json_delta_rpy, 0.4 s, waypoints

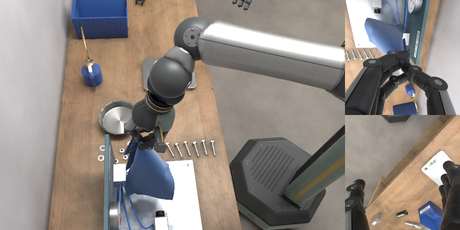R 484 50 1245, 0 0 -100, 0 100 0, 126, tips 0 -75 145, 23 74 147, 0 74 147, -23 74 147. L 384 724 1257, 17 18 -97, 69 68 25, 0, tips 0 7 144, 23 3 144, 0 -8 149, -23 5 144. Camera 133 971 1924, 30 -44 -85, -77 -63 5

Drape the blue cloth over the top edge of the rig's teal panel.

{"right": {"position": {"x": -0.7, "y": -0.2, "z": 0.4}, "rotation": {"roll": 0.1, "pitch": -0.1, "yaw": 0.0}}, "left": {"position": {"x": 48.7, "y": 45.7, "z": -64.2}, "rotation": {"roll": 2.1, "pitch": -2.4, "yaw": 0.2}, "thumb": {"thumb_x": 0.0, "thumb_y": -9.7, "thumb_z": -4.8}, "index": {"index_x": 0.0, "index_y": -0.6, "index_z": -0.1}, "middle": {"middle_x": 0.0, "middle_y": 13.9, "middle_z": -5.7}, "ring": {"ring_x": 0.0, "ring_y": -0.4, "ring_z": -0.6}}}
